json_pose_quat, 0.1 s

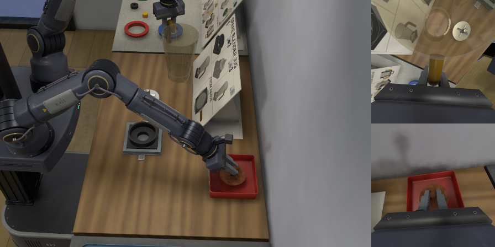R 770 -230 69, 67 -2 -74, -3 -100 0, 17. L 517 295 227, 0 -1 -100, -91 -40 0, 21. Base. Camera 613 -1016 1219, -1 65 -76, 100 4 3
{"right": {"position": [0.770, -0.230, 0.069], "rotation": [0.007, 0.933, -0.015, 0.360], "gripper": 0.017}, "left": {"position": [0.517, 0.295, 0.227], "rotation": [0.003, 0.838, -0.546, 0.001], "gripper": 0.021}, "base": [0.000, 0.000, 0.000]}

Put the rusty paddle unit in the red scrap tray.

{"right": {"position": [0.770, -0.230, 0.058], "gripper": 0.000}, "left": {"position": [0.517, 0.294, 0.228], "rotation": [0.006, 0.838, -0.546, 0.007], "gripper": 0.000}}
